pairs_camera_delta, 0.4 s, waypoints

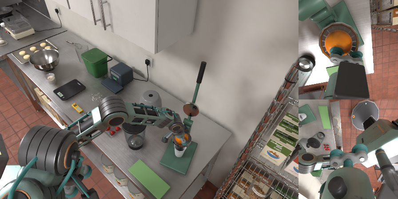R -165 189 484, -4 58 82, -49 70 -52, 40. L 181 216 1137, 33 57 75, 35 67 -66, 40. Camera 1181, 0 -70 -71

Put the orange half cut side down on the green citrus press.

R: position x=+0 y=+0 z=+0 | L: position x=-5 y=-20 z=-22 rotation rx=+0.4 ry=+0.8 rz=-0.7
